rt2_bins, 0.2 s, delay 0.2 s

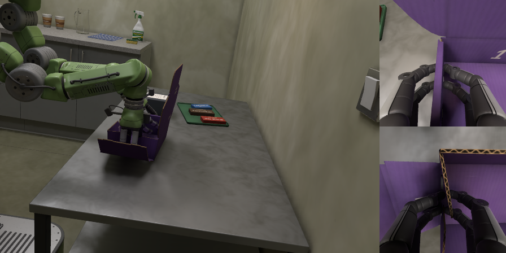R 522 -95 27, 2 1 -100, 3 100 1, 3, tips 18 -1 142, 18 17 145, -18 10 143, -18 -9 142. L 569 135 29, 70 -2 -72, -4 -100 -1, 5, tips 19 7 144, 18 -14 144, -18 -14 144, -18 8 141. Base. Camera 692 -1094 496, 1 94 -34, 99 4 15

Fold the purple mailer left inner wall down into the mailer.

0 126 122 162 131 127 160 142 128 117 128 128 137 128 128 139 128 128 116 129 128 128 128 128 128 128 254 128 128 128 128 128 128 128 128 128 128 128 128 128 128 128
